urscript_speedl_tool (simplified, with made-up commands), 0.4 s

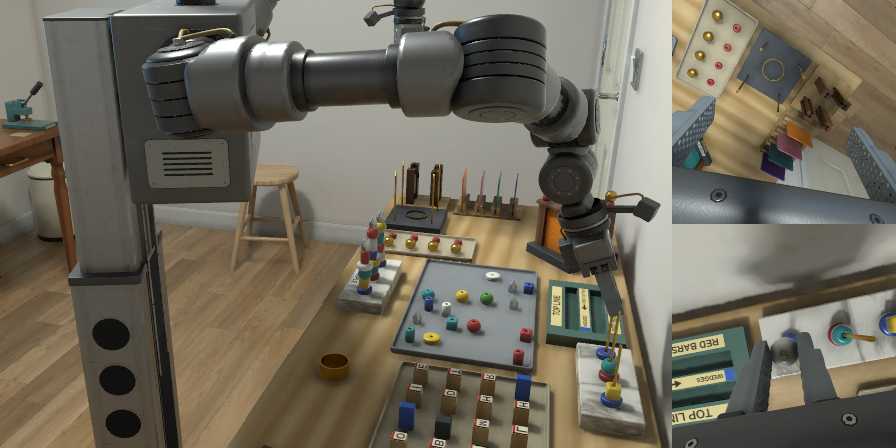R 404 475 902, 39 91 -11, -28 0 -96, 23. L 155 258 1539, 0 100 0, -6 0 100, 110. Camera 592, 0 36 93, 100 0 0

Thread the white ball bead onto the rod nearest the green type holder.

right: speedl(in_tool([-0.051, 0.001, 0.110, 0.00, 0.00, 0.00]), a=5)
right: rq_move(214)
left: speedl(in_tool([0.000, 0.000, 0.000, 0.00, 0.00, 0.00]), a=5)
left: rq_move(0)
